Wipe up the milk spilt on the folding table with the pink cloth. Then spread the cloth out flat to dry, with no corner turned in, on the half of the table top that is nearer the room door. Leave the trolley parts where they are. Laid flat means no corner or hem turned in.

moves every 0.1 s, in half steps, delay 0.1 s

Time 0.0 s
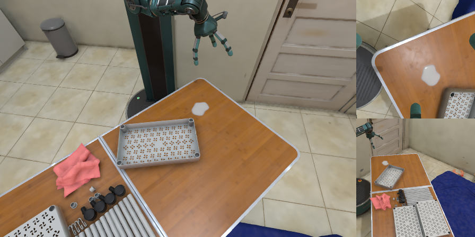C554 R533624432537591480480486403148t500416653i573542653m427542653e456581464

hold
R492500493500504498500t500506500i495497500m505497500
R479500484502510496500t500512500i490494500m510494500
R462502471502518494500t500511500i490494500m510494500
R445504460503528492500t500509500i491495500m509495500
R431504451505534490500t500506500i491495500m509495500
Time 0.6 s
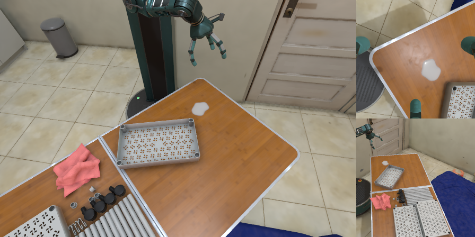C554 R526624426537590477468489406126t500429653i562536653m438536653e451581468

R428504447505536488500t500505500i491495500m509495500
R428504445505536488500t500505500i491495500m509495500
R428504445503536490500t500507500i491495500m509495500
R428504443503538490500t500508500i491495500m509495500
R428504443505538490500t500508500i490494500m510494500
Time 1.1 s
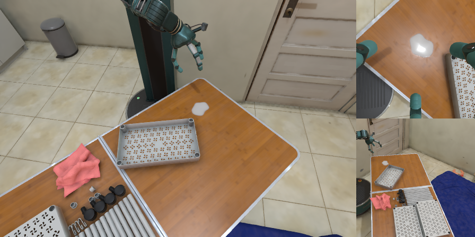C554 R507625412538587469439498421099t500439653i548528653m452528653e448581476

R426506444505536488500t500508500i490494500m510494500
R426506444505536488500t500508500i491495500m508495500
R426506444505538490500t500508500i496497500m504497500
R428504443505538490500t500508500i497498500m503498500
R428504445505538490500t500500499i498499499m502499499
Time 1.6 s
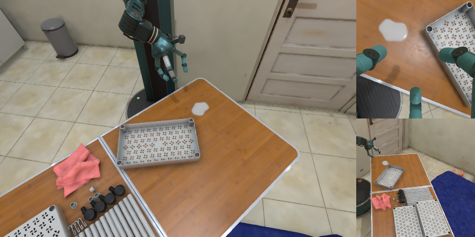C554 R488626397536585461417510446075t500451653i538522653m462522653e452581476

R428504445505536490500t500508499i488493497m513493497
R428504445505536490500t500503500i500500499m501500500
R428504443503538490500t500505500i502501500
R428504443505538490500t500502500
R428504445505536490500
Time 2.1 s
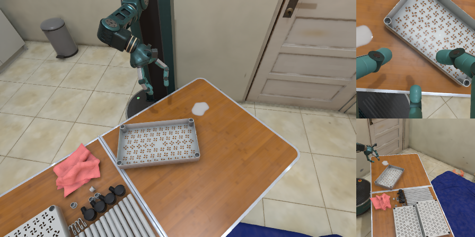C554 R468627382530583454405521476067t500456652i536521652m465520653e452581468

R428504445505536488500i501501501
R426504444505538488500
R426502442505538490500
R428502443505538490500
R428504443505536490500
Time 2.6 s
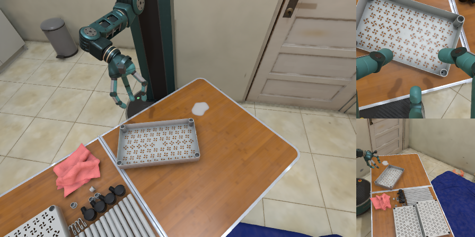C554 R449628367522583449405531509068t500457652i537521653m464521653e448581457

R428504445505536490500
R428504445505536490500
R428504445505538488500
R428504443505538488500
R428504443505538490500
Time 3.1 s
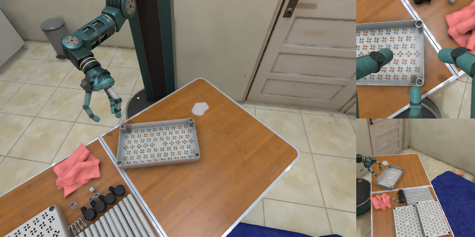C554 R430629352514584447418539541068t500457652i537521653m464521653e440578446

R430502445505536490500
R428502445505536490500
R428502443505536490500
R428504443505538490500
R430504445503536490500
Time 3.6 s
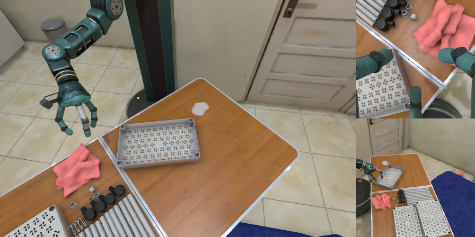C554 R411630337505585448440544567068t500457652i537521653m464521653e431571433

R434502449503534490500
R445500458503528492500
R460500469502520494500
R477502482502512496500
hold
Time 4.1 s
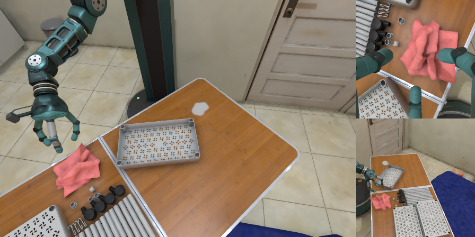C554 R398631327500587450459546579068t500457652i537521653m464521653e423562421

hold
hold
hold
hold
hold
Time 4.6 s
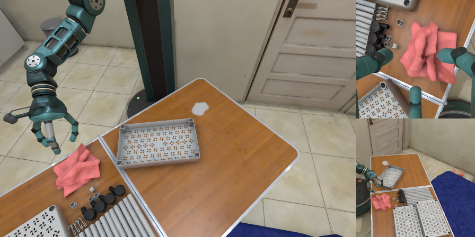C554 R398631327499587450460545579068t500457652i537521653m464521653e423562421

hold
R500498500e504514504
Re505522508
Re505524508
Re505524508
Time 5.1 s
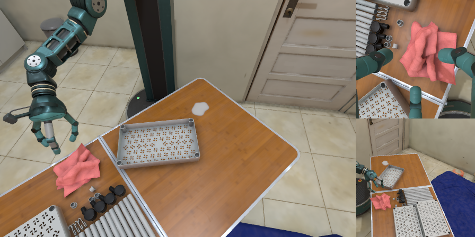C554 R398630327499587450459545579068t500457652i537521653m464521653e424565422

Re505526508
Re505530508
R500498498e505532508
Re505534508
Re505536508
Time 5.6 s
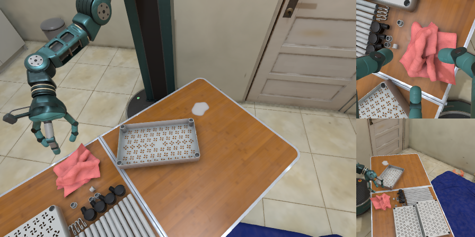C554 R398631327499587450459545579068t500457652i537521653m464521653e425573424

Re506538506
Re504540506
Re504540504
Re502542504
Re502542502
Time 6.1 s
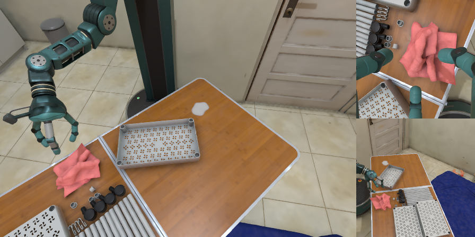C554 R398630327499587450459545579068t500457652i537521653m464521653e426583425

Re502544502
Re500544500
Re500544498
Re498542498
Re498540496
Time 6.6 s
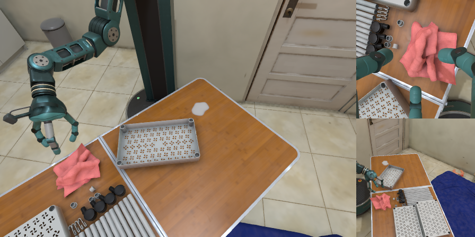C554 R398631327499587450460545579068t500457652i537521653m464521653e426595425

R500498500e496540496
Re496540494
Re496538494
Re495536492
Re495536492
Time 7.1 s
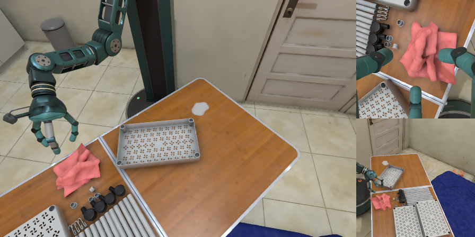C554 R398630327499587450460545579068t500457652i537521653m464521653e425605424

Re495536492
Re495534490
Re493532489
Re493532489
Re493532487
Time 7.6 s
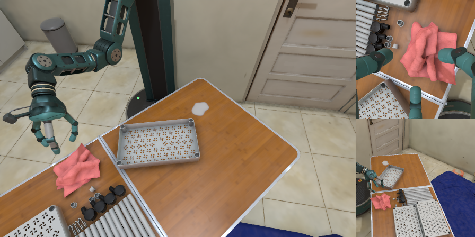C554 R398630327499587450459546579068t500457652i537521653m464521653e424614421

Re493532487
Re493530487
Re493530487
R500500500e491528485
Re491528485
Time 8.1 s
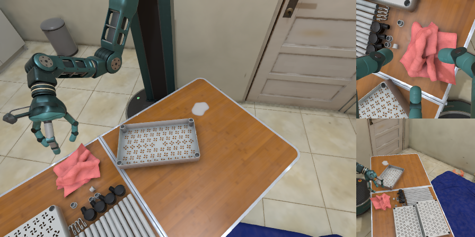C554 R398630327499587450460545579068t500457652i537521653m464521653e421622418

Re491528485
Re491526485
R500502500e491524485
Re493520487
Re495516490
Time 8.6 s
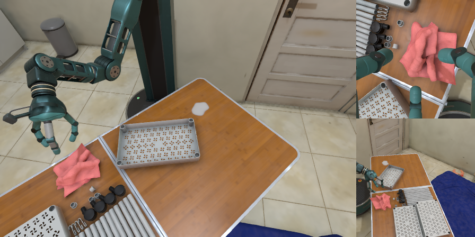C554 R398631327499587450459545579068t500457652i537521653m464521653e419629414

Re495514492
Re495512492
Re497512492
hold
Re498508496
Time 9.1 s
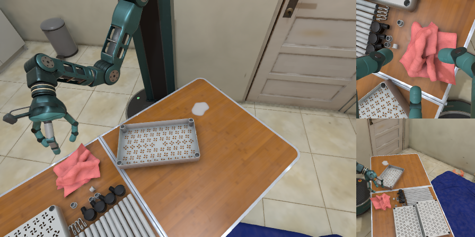C554 R398631327499587450460545579068t500457652i537521653m464521653e418631412

hold
Re498508496
hold
R500502500
hold
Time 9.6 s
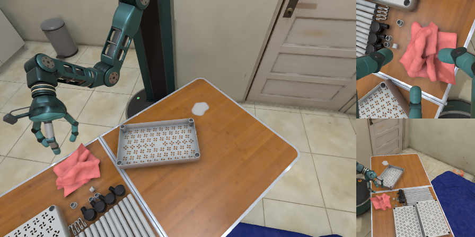C554 R398631327499587450459545579068t500457652i537521653m464521653e417632411

hold
R498514496502502498500
R497530492506502496500
R495550486510502495500
R493564479513504493500
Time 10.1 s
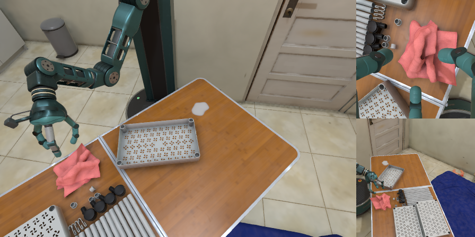C554 R397636325501589454461543582068t500457652i537521653m464521653e418632411

R492576473515506489500
R492582473517506489500
R493576479515504491500
R495564486513504493500
R497550492
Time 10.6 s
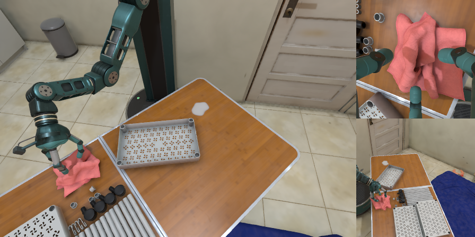C554 R396656320507594466469534588068t500457652i537521653m464521653e418630409

R498544496
R500544498
R500540500
R500536500
R500530500
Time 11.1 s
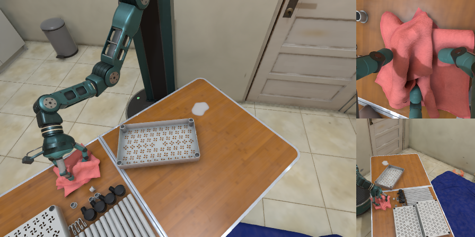C554 R395666319507594467469534589068t500457652i537521653m464521653e419632410

R500518500
Rm499501500
Rm498501501
hold
Rt500502500i498499499m500500501
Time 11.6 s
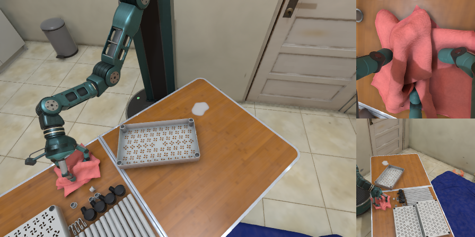C554 R396667319508594467469534589068t500457652i537521653m465520651e419632410

Rt500505500i495497500m503498501
hold
Rt500505500i496498500
Rt500505500i496497500m503498501
Rt500505500i495497500
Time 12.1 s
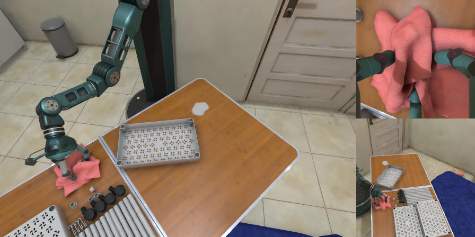C554 R396668319508594467469534589056t500464652i532518652m468518651e419632410

Rt500505500m503498501
Rt500505500i496497500
Rt500505500i496497500m503499501
Rt500505500i496497500m502499501
Rt500505500i495497500m502499501
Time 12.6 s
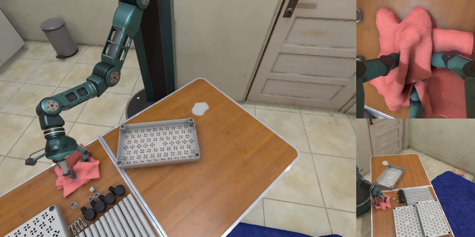C554 R396668319508594467469534589042t500472652i525515653m473516651e419632410

Rt500505500i495497500m502499501
Rt500505500i495497500m502499501
Rt500505500i495497500m502499501
Rt500505500i495497500m502499501
Rt500505500i495497500m502499501
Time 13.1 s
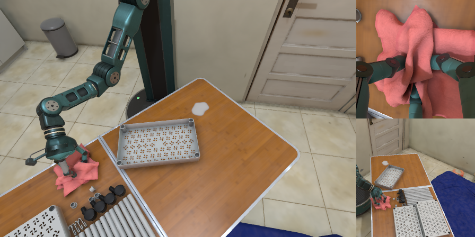C554 R395668319507594467469534589029t500479652i518511653m477513651e419632410

Rt500505500i495497500m503499501
Rt500505500i495497500m503499501
Rt500505500i495497500m503498501
Rt500505500i495497500m503498501
Rt500505500i494497500m503498501
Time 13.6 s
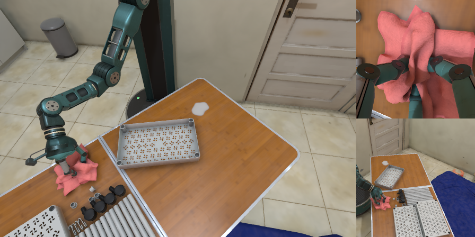C554 R395668319507594466469534589015t500486653i512507653m482510652e419632410

Rt500505499i494497499m503498500
Rt500506499i494496499m504498500
Rt500506500i494496499m504498500
Rt500504500i493496499
Rt500501499i497498498m504497500
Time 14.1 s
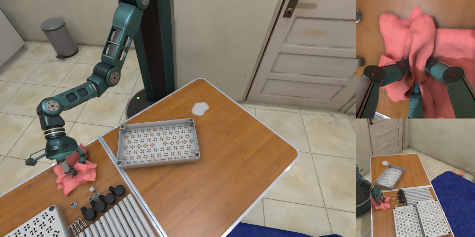C554 R395668319507594466469534589009t500489655i508505655m485508653e419632410

Rm505497500
Rm506497499
Rm506497499
Rm506497499
Rt500503499m502499499
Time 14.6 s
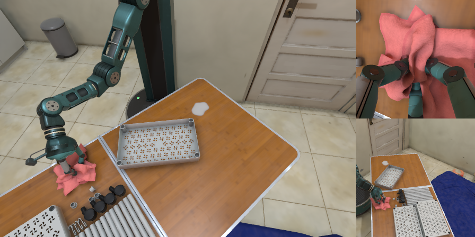C554 R395668319507594466469534589007t500488654i509505654m489506654e419632410

Rt500508496i491495495m507496496
Rt500512495i486492492m512493493
Rt500514493i483490489m516491490
hold
hold
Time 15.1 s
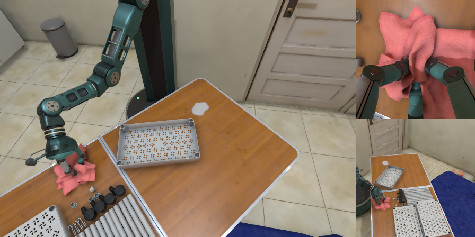C554 R395669319507594466469534589005t500489654i508505654m490506653e419632410

hold
hold
hold
hold
hold
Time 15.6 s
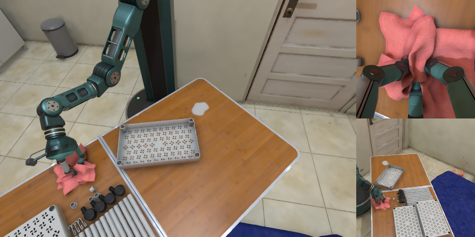C554 R395669319507594466469534589005t500489654i508505653m490506653e419632410

hold
hold
hold
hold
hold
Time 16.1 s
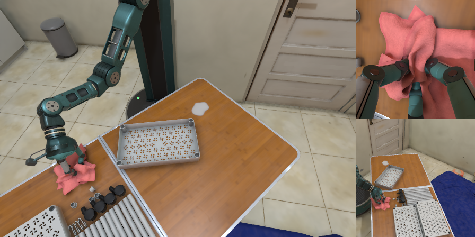C554 R395669319507594466469534589005t500489654i508505653m490506653e419632410

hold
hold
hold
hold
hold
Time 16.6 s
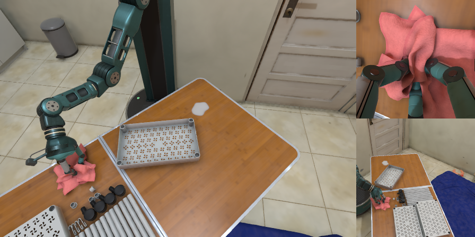C554 R395669319507594466469534589005t500489654i508505653m490506653e419632410

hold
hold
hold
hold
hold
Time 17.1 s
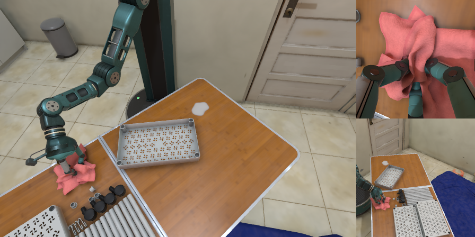C554 R395669319507594466469534589005t500489654i508505653m490506653e419632410

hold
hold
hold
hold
R502486502498500498500
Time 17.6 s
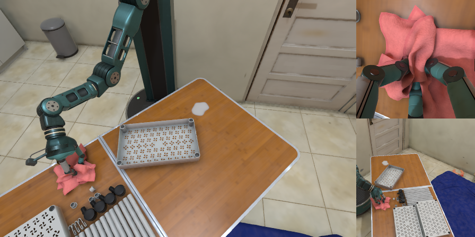C554 R395669319507594466469534589005t500489654i508505653m490506653e419632410

R504466504
R506442506496500498500
R507422509494500496500
R507408511492500493500
R509402511490500493500
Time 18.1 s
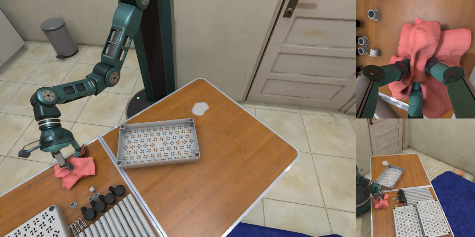C554 R397653321510592462470539587005t500489653i508505653m490506653e418632410

R515402513490500493500
R525406516492500493500
R543414519492494495500
R564428525494488496500
R584452528496482496500
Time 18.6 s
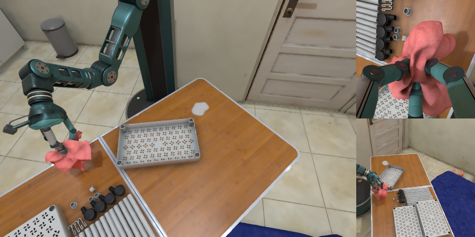C554 R406630326516588456469547583005t500489654i508505653m490506653e417630409

R596472531498478498500
R604486532500478498500
R604490532500478498500
R606490532500478498500
R604492532498478498500
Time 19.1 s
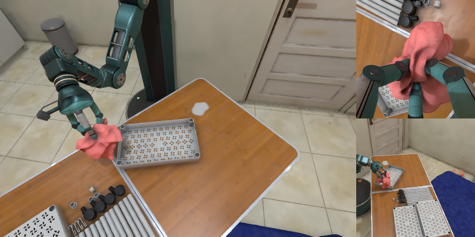C554 R433625334525588459455548575005t500489653i508505653m490506653e427634409

R604492532498478498500
R604492534500478498500
R604492536500478500500
R601496539500476500500
R599500541500476498500
